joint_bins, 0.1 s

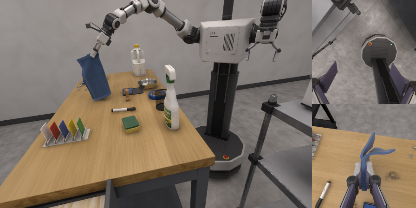R joints 136 27 66 -50 -31 -138, 741 -572 1206, 56 -37 -75, -55 -84 0, 5. L joints 163 0 124 0 -38 0, 433 248 1151, 0 0 -100, 0 -100 0, 96. Torso joints 734. Camera 1322 264 1339, -73 -52 -45, -55 83 -7

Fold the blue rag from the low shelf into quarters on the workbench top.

125 122 123 135 125 127 0 128 128 128 128 128 128 255 128
